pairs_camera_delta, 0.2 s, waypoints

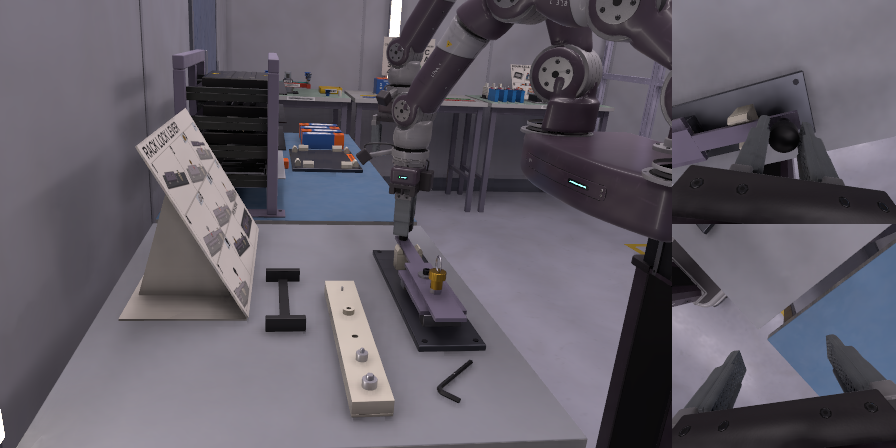R 142 -162 1316, -4 95 30, -93 -15 34, 94. L 132 4 1111, -5 95 32, 33 -28 90, 34. Base. Camera 419, 5 -95 -31

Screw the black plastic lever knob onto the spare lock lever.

R: position x=+0 y=+0 z=+0 grip=+1 | L: position x=+0 y=+0 z=-1 rotation rx=-0.1 ry=+0.3 rz=+0.1 grip=+21 | base forward=+0 left=+0 turn_left=+0.0
